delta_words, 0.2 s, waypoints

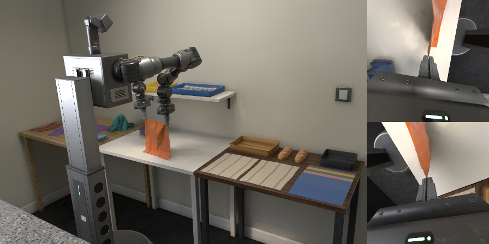R -138 608 2021, 0 100 5, 72 -4 69, 2. L -298 608 2188, 12 99 -7, -72 4 -69, 2. Base. Camera 1645, -2 29 96, 100 6 0

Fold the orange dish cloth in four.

R right 30 down 30 away 30 tipaway 1 tipright 2 close 2 L right 30 down 30 away 30 tipaway 2 tipright 2 close 2 B500500500
